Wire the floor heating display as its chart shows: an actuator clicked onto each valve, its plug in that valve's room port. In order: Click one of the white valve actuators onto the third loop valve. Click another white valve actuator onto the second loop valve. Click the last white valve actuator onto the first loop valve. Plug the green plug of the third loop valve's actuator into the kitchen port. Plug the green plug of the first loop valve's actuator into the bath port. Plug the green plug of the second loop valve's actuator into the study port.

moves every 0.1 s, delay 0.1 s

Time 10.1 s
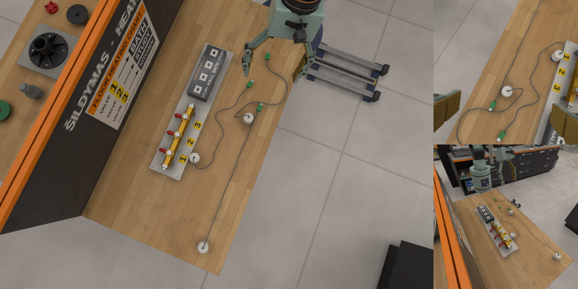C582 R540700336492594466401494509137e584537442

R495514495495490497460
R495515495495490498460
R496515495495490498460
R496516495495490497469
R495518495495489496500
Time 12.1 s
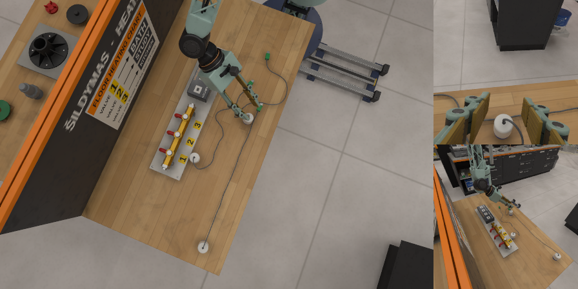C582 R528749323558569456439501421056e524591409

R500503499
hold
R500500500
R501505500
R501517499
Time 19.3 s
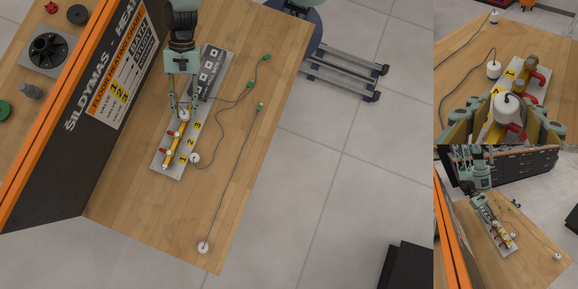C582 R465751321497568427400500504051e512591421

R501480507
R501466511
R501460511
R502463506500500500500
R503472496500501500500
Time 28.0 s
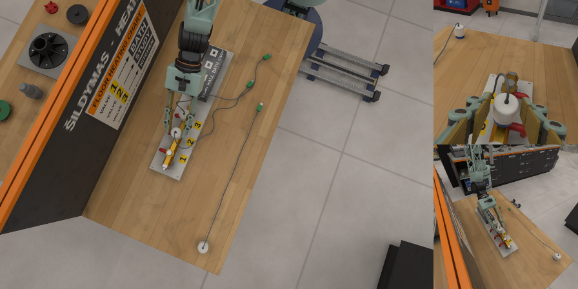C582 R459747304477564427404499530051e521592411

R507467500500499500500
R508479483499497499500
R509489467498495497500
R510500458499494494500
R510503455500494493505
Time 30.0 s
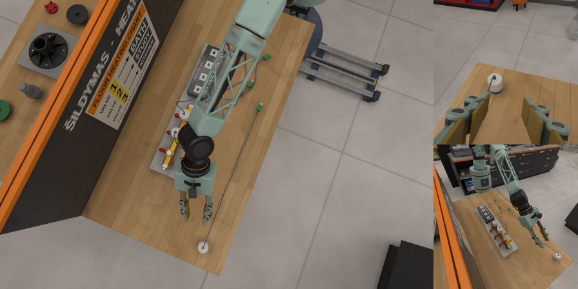C582 R479748219494572431402510519056e537639372

R508511457497507507500
R509511457495507507500
R509510459493505507500
R508511463491503506500
R505508477
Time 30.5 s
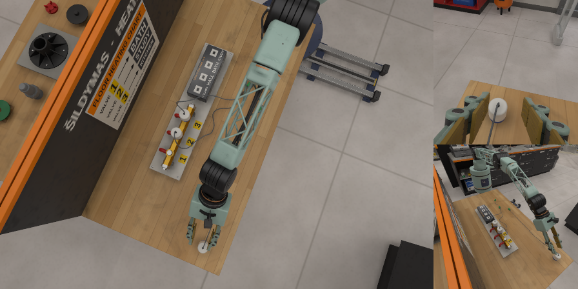C582 R483753197481570431404501528056e547668361

R502503490
hold
hold
hold
hold
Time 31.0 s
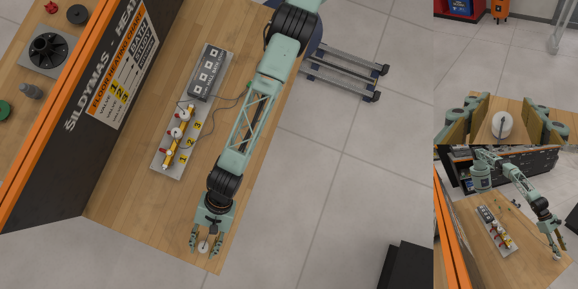C582 R484755192478565427404500530056e549676359

R500511500499500501500
R500523500
R499532499
R499532499
R500527499
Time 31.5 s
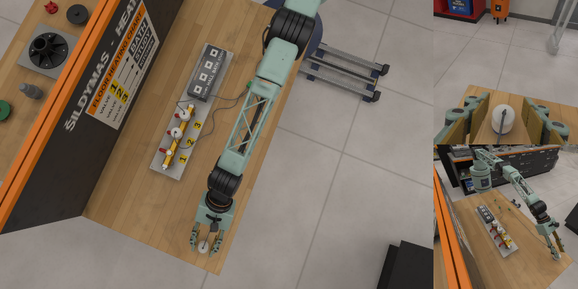C582 R484763192477564427404500530056e549682359

R500520499
R500511499
R500504500
R500502500
hold
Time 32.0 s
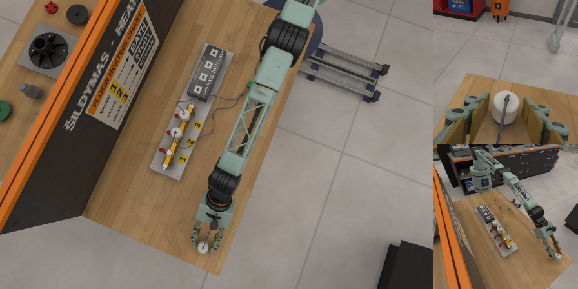C582 R484773191477564427404500530056e550693359

hold
R500499500500500500474
hold
hold
hold
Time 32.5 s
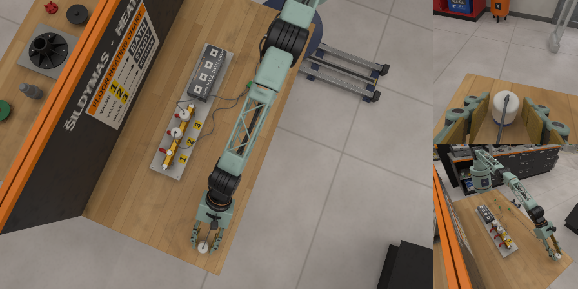C582 R484773191477564427404500530056e550693359

hold
hold
hold
hold
R499498501
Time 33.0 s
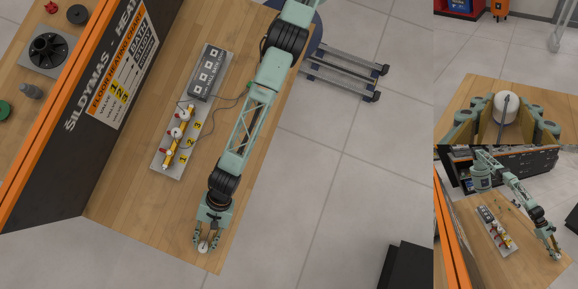C582 R484773191477564427404500530040e550693359

R499484504500499499500
R498468507501499499500
R496461516503497497500
R494467524504495495500
R492471529502494495500
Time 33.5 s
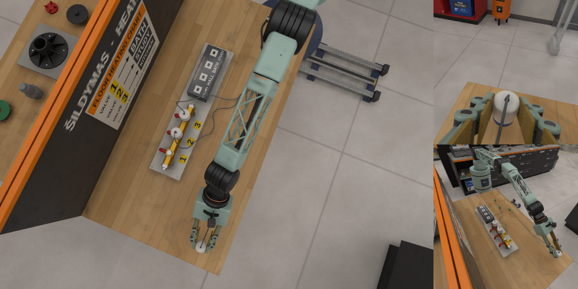C582 R482760196479564426404501528040e547674360

R490476535502493495500
R488481540502494494500
R486484545502495494500
R485487548502495496500
R484490551
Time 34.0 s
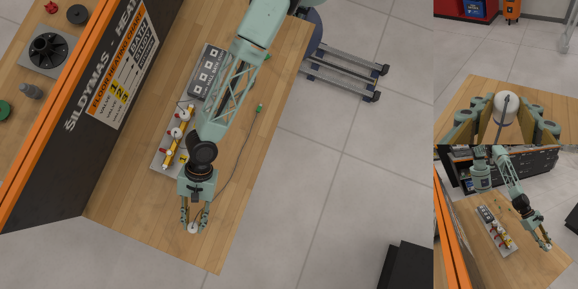C582 R475749217489565425402507520040e537643370

R484492551
R485494551502498498500
R484496551501499498500
R484496551501500500500
R484497551500501501500
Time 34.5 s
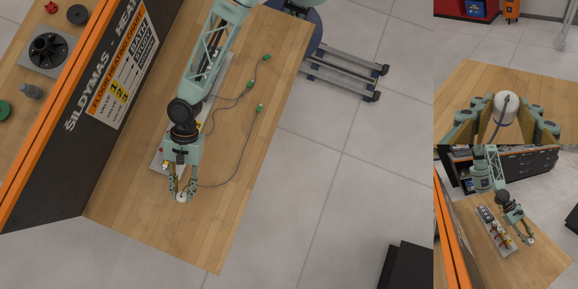C582 R464745245490564424402508519040e528621385

R484499550500502502500
R484500549500502503500
R484502548501504504500
R483504547501505504500
R486506541502504503500
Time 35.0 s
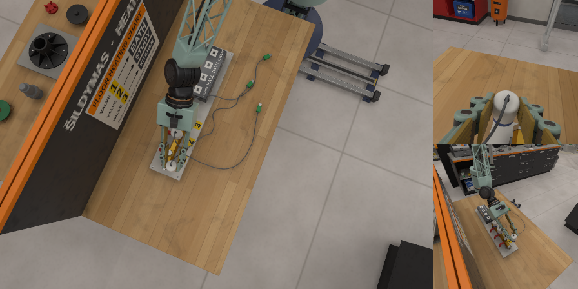C582 R455745273481562424403502526040e523607397

R489506531502503501500
R493505518
hold
hold
R501499498501500500500
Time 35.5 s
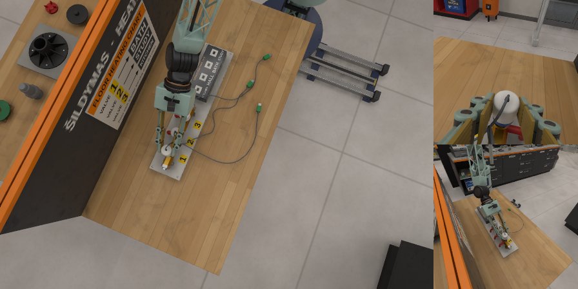C582 R450748285477563426404500529040e519603403

hold
hold
hold
R500501500
R500503499
R500504499
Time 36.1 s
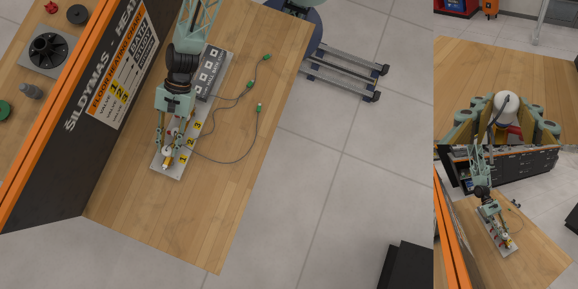C582 R451748284477564426404500529040e520603403

R500505500499500501500
R500505500
R500505500
R500505500
R500505500
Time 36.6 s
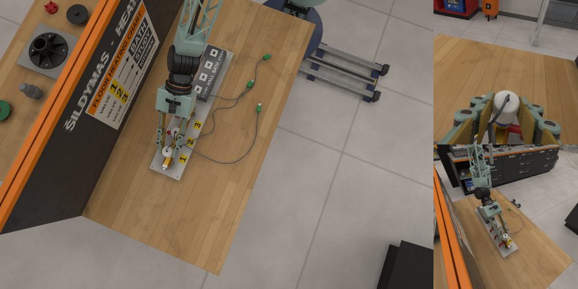C582 R451750284477563426404499529040e519605402

R500506500
R500505500
R500505500
hold
R500503500
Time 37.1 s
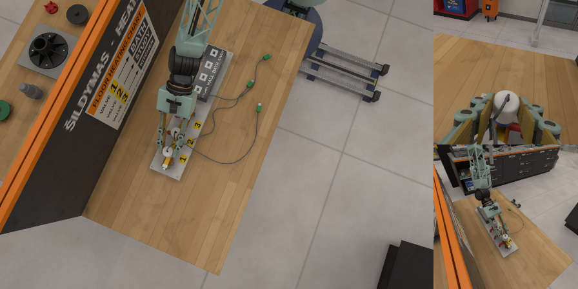C582 R451752284477562425404499529040e519606401

R500501500
R500499500
R500497500
hold
hold
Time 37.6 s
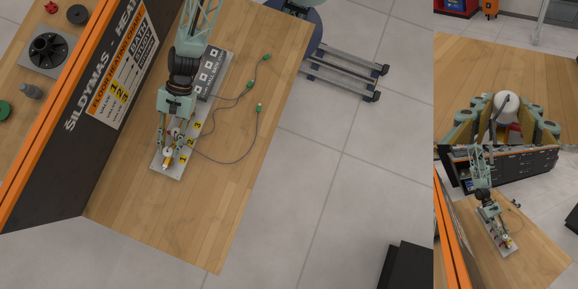C582 R451752284477563426404499529040e519606401

R500499500500500500500
hold
hold
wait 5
R500500500500500500514
R500500500500500500510
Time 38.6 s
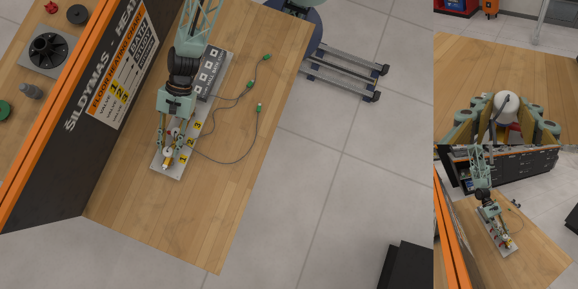C582 R451752284477563426404499529040e519606401

hold
hold
R501499501
R504489512
R508475526
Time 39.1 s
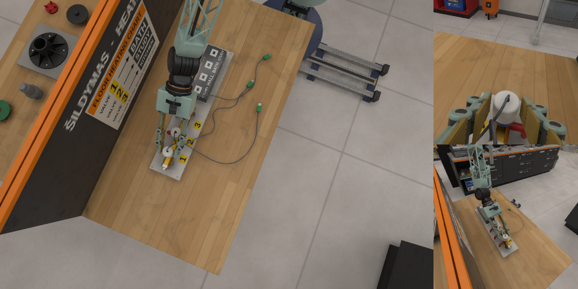C582 R451752284477563426404499529051e519605401

R513465533500499500500
R518464531501496499481
R521467529501490499500
R523468528501485500500
R524476526502481500500
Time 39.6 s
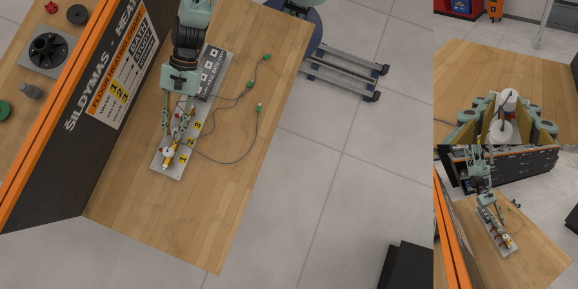C582 R458734300480563425403498524032e523586414

R525482524502479499500
R525488525502479499500
R527491526502479499500
R528494527502479499500
R527497527502479499500
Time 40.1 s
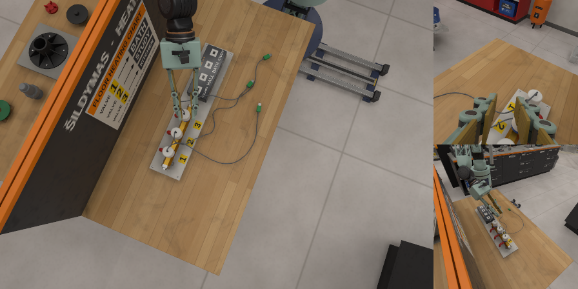C582 R472724314504564424401495490032e522576427

R528499527501479498500
R529500527502479498500
R528503526502479499500
R528504526502479499500
R528506527502479499500
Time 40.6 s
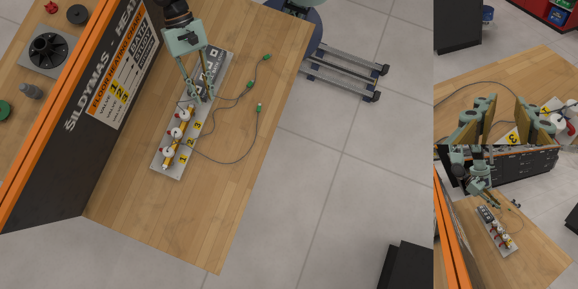C582 R487723329529566431411494456032e520574433

R528507527502479499500
R528507526502479499500
R527508526503479499500
R527509526503479500500
R527509526502480500500
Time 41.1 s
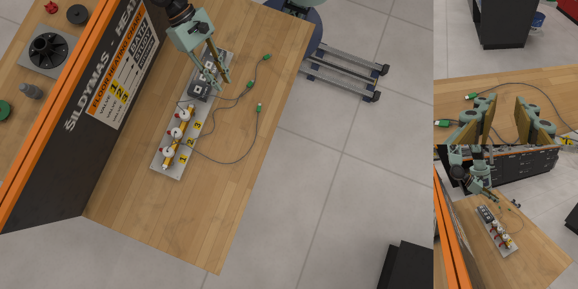C582 R502726343551568447432494427032e517576433

R527511526502480500500
R527512526503479500500
R526513525503479500500
R526514525503480500500
R525516525503480500500
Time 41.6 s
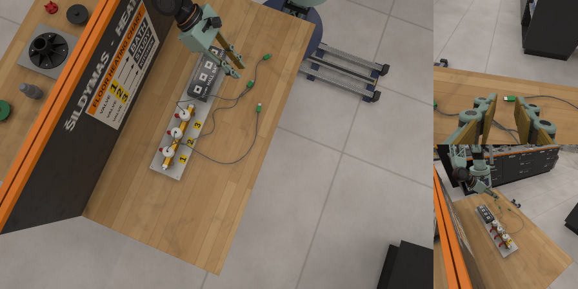C582 R517731357564570469462494408032e518578429

R525517525503479500500
R525518524503479501500
R525518524503480501500
R524519524503480501500
R522522523503480501500
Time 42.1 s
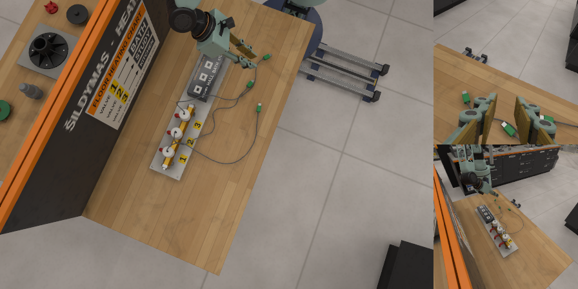C582 R530740371569572495497496400032e521582421

R522523523502480501500
R521524522502480501500
R522528523502481502500
R523532524503482502500
R522532523502487501500
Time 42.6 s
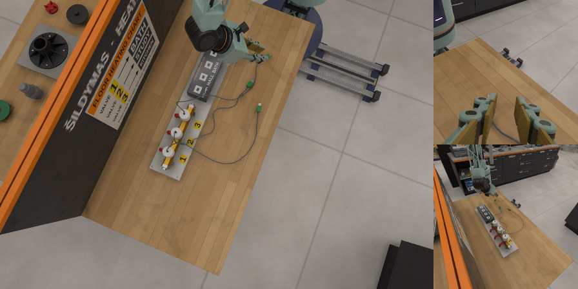C582 R542753383565573520532498405032e526589409

R517531519501492501500
R510520512
R504507504
hold
hold
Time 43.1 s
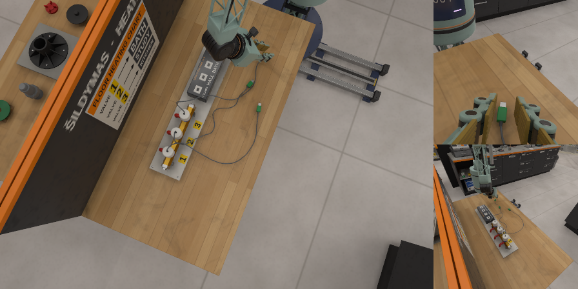C582 R550766391562573530544499410032e527596402

R500510500500499501500
R500520501501498501500
R500522500
R500517500
R499510500499500501500
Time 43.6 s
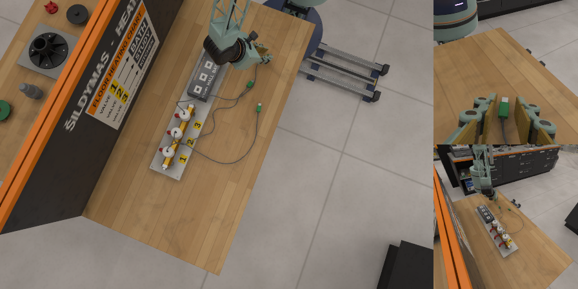C582 R550772391561573532546501411032e526601399

R499505500
R500502501
hold
hold
R500499500500500500475
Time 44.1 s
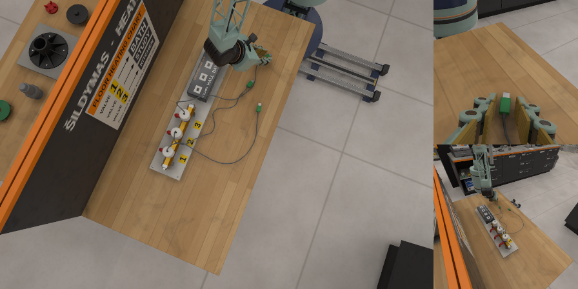C582 R550775392560573532546500411032e525603398

hold
hold
hold
hold
hold
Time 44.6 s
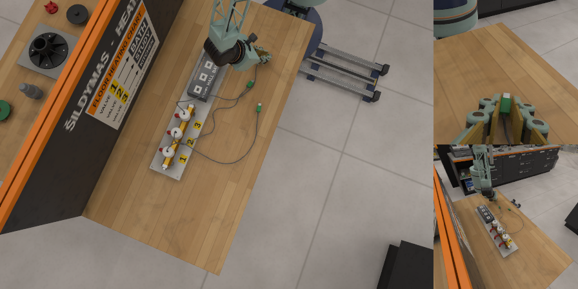C582 R550775392560573532546500411017e526603398

R500498499
R497483497500501502500
R493468495500502505500
R488466492499504511500
R484474488500506515500
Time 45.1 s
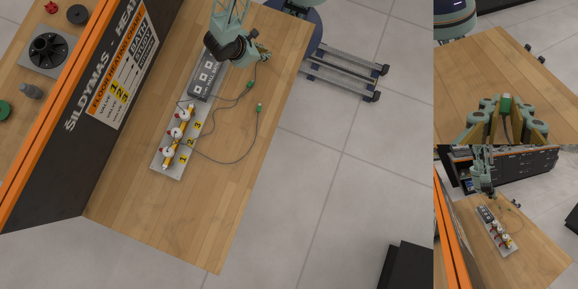C582 R548766390556577529544502410017e528595401

R482481486500506516500
R481485485500506517500
R479488485500507517500
R479490484499507518500
R479492484499506518500
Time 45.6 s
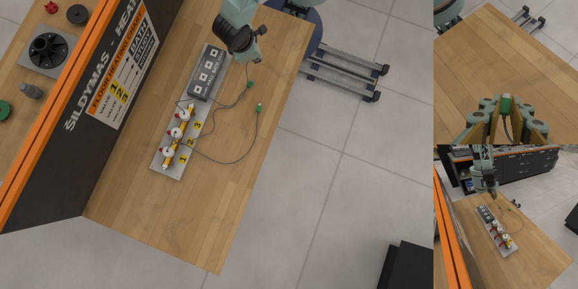C582 R537757382534591523528513405017e541577409

R479492484499506519500
R478494483500507519500
R478494483500507519500
R478495483499506519500
R478496483499506519500
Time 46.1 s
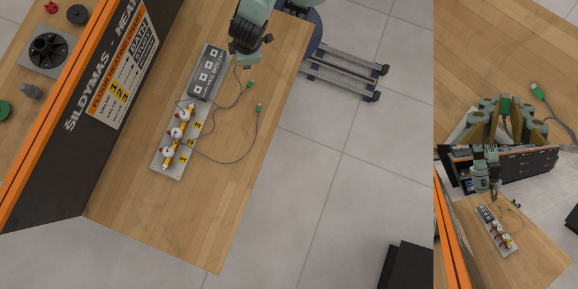C582 R525753373506598519510518402017e552570410

R478497483499506519500
R477497483500507519500
R477497483500507520500
R477498483500506520500
R477499483499506520500
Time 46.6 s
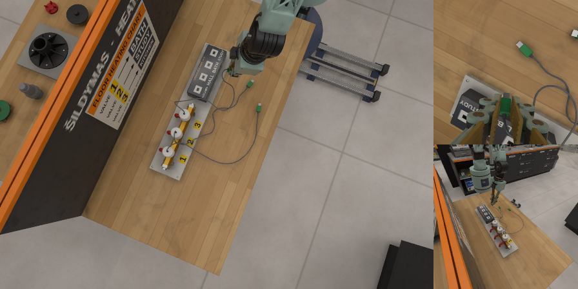C582 R513751364478596519491517402017e560570405

R477499484499506520500
R477500484500506520500
R476500484500506520500
R476501484499506520500
R476502485499506520500
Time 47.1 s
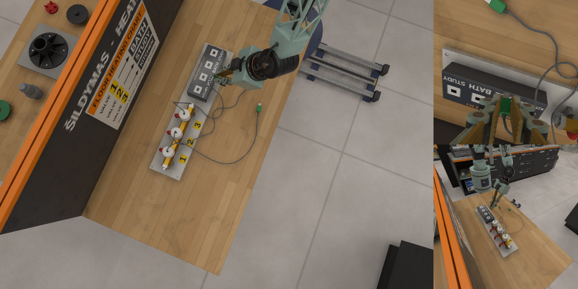C582 R500750355451584523473510404017e565578394

R472505484500506520500
R470508485500506518500
R471510488500503513500
R476510492500500507500
R486507496
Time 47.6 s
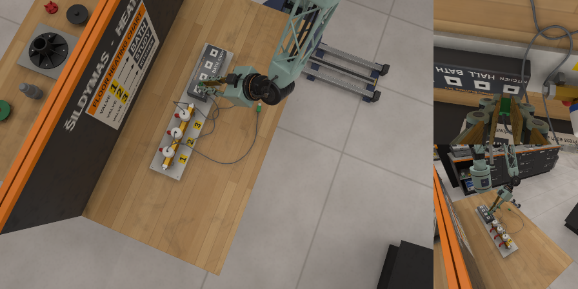C582 R485754347433569529461501408017e565594381

R495503499
hold
hold
hold
R499502501
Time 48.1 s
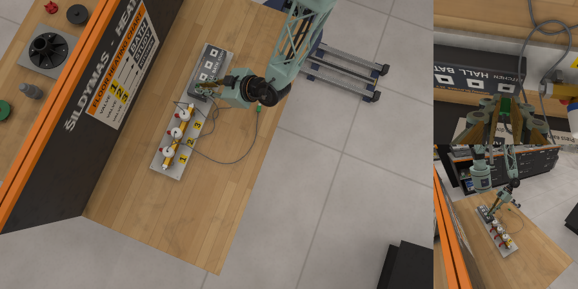C582 R483755347432568528462500407017e563596380

R499504502
R499506502
R500506501
R500506500
R500505500
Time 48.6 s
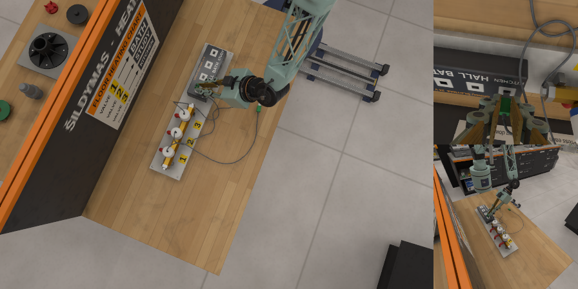C582 R483757347432568528462500407017e562598379

R500505500
R500506500
R500507500
R500507500
R500508500
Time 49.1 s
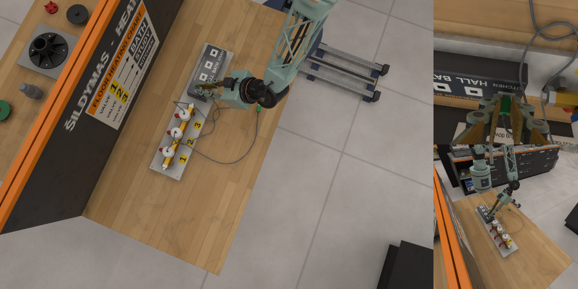C582 R483760347431567528462500407017e562600378

R499509500
R499509500
R499508500
hold
R499506501499500498500
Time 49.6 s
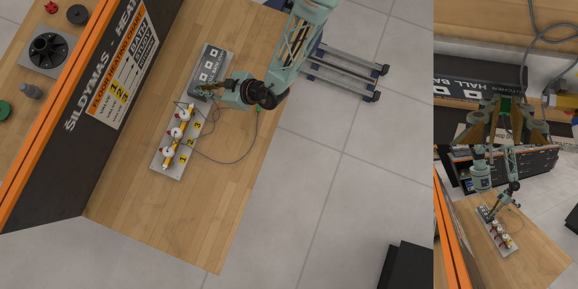C582 R483761347431566529462500408017e562602377

R499504501
R499502501
R499500501
hold
R499500501
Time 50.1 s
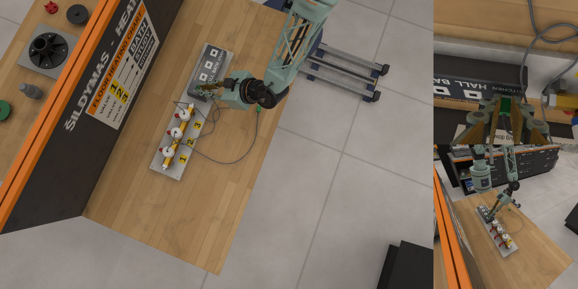C582 R483761347432568528462500407017e562601378

hold
R499500500
hold
R499500500500500500514
R499500501500500500511
hold
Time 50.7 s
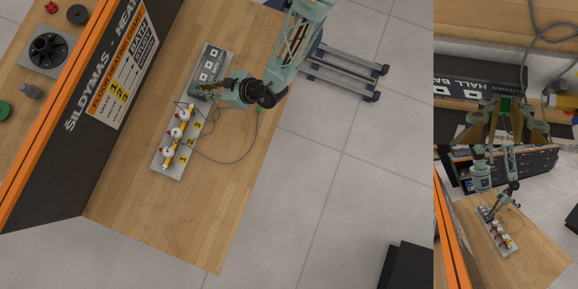C582 R483761347432568528462500408024e562601378

hold
R507493497
R518482492
R527475489501499499500
R530478488503496496500
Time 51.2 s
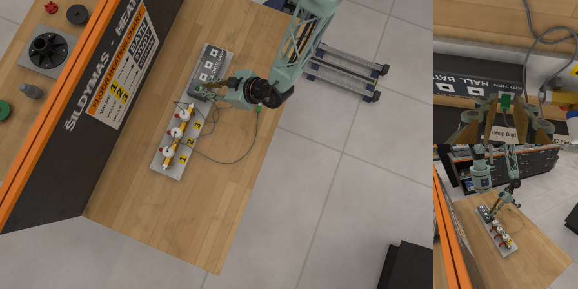C582 R488756345432568528462500407028e565598378

R527485489505494492500
R520492493506492489500
R514498494507490486500
R513501496507490486500
R513502496507490486500
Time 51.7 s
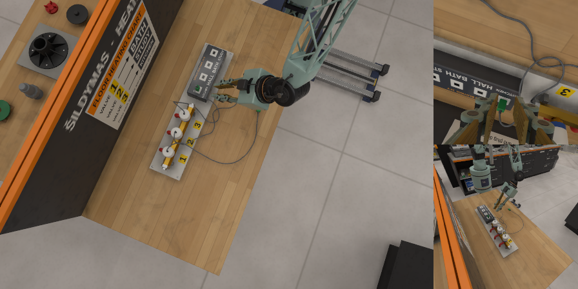C582 R500750341440576525478515403028e572589382

R513502496507490486500
R512503496507490485504
R513504496507490485500
R512505496506490486500
R512505496506490486500
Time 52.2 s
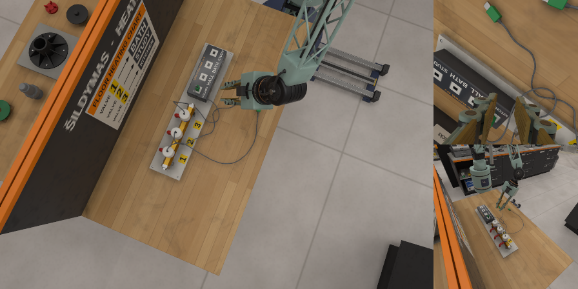C582 R507751338455586526503531405032e570586385

R512505497507489486500
R512505497507489486500
R513505497507490485500
R512505496507490485500
R512505496507490486500
